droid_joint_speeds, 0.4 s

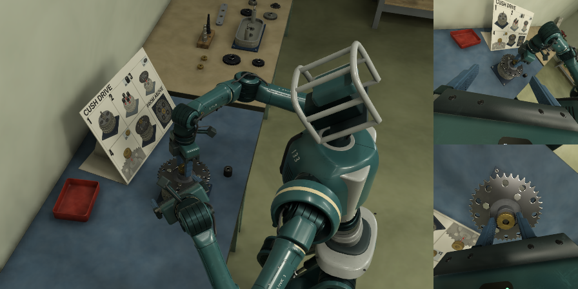R joints 96 0 -81 74 -87 100 -155, 454 74 1003, 0 0 -100, -77 64 0, 44. L joints 20 69 31 118 -65 87 7, 376 318 1172, 54 -68 -50, -62 -72 30, 110. Torso joints 348. Base. Camera 4 1147 2168, 23 -70 -67, -94 -35 5

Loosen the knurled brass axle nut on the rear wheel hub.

[0.01, 0.00, -0.01, 0.00, 0.01, -0.01, 0.81, 0.60, 0.00, 0.00, 0.00, 0.00, 0.00, 0.00, 0.00, 0.00, 0.000, 0.000, 0.000, 0.000]
